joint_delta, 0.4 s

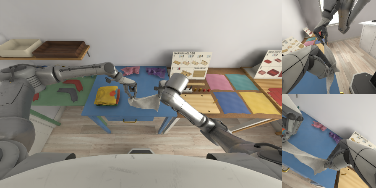R joints 23 27 -40 136 15 -108 59, 500 -126 1057, -9 8 -99, 100 0 -9, 0, tips 17 41 136, 18 57 136, 7 48 68, -11 47 60. L joints 62 53 -72 110 114 -49 -22, 492 58 1043, -42 -14 -90, -14 99 -9, 0, tips 17 -42 134, 18 -59 135, 7 -48 68, -11 -47 60. Torso joints 889. Base. Head 0 54. Camera 131 0 1577, 58 0 -81, 0 -100 0

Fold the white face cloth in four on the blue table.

R454504465564456475514500t503524491i504479492m500500500r500500500 L481517482567470531549500t501484494i502515494m500500500r500501500 B500500500
